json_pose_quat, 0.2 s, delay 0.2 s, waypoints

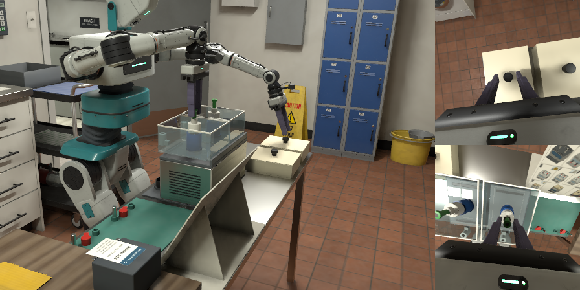R 432 -106 315, 0 0 -100, -2 -100 0, 33. L 635 480 118, 34 -1 -94, -2 -100 0, 50. Base. Camera 1041 -1440 687, -34 88 -32, 93 37 3
{"right": {"position": [0.432, -0.106, 0.315], "rotation": [0.001, 1.000, -0.008, -0.001], "gripper": 0.033}, "left": {"position": [0.635, 0.480, 0.118], "rotation": [0.002, 0.985, -0.010, 0.175], "gripper": 0.050}, "base": [0.000, 0.000, 0.000]}

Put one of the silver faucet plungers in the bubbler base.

{"right": {"position": [0.424, -0.133, 0.355], "rotation": [0.000, 1.000, -0.007, 0.000], "gripper": 0.028}, "left": {"position": [0.635, 0.481, 0.118], "rotation": [0.003, 0.984, -0.013, 0.175]}}
